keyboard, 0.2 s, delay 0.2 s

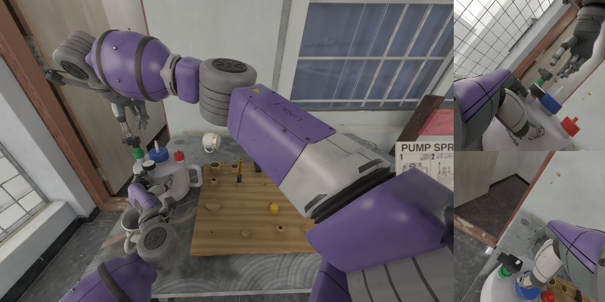R -291 193 459, 1 100 0, 2 0 100, 53, tips 15 13 124, 24 81 125, 6 81 125, -10 40 66. L -215 311 375, 8 12 99, 97 21 -10, 41, tips 18 -9 124, 15 -85 126, 6 -44 74, -10 -40 66. Base. Head -48 31. Camera 443, 0 51 86, 100 0 0

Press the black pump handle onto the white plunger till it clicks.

R> d36 f8 w9 q8 L> x1 index 0 -1 1
